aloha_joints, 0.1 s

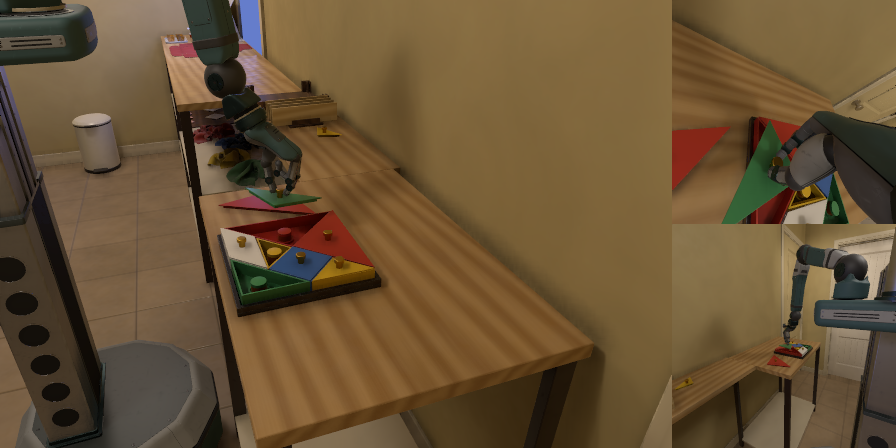R joints 38 60 111 -21 -1, 463 -296 107, -9 6 -99, 79 -60 -11, 5, tips 15 32 124, 16 59 125, 7 45 63. Torso joints 908. Base. Camera 254 -1203 532, 30 82 -48, 94 -34 -1
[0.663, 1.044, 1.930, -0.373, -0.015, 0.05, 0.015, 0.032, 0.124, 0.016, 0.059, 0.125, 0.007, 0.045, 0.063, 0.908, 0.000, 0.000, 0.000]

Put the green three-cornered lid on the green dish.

[0.769, 1.055, 1.878, -0.324, -0.049, 0.00, 0.016, 0.042, 0.122, 0.018, 0.050, 0.123, 0.007, 0.045, 0.063, 0.908, 0.000, 0.000, -0.001]
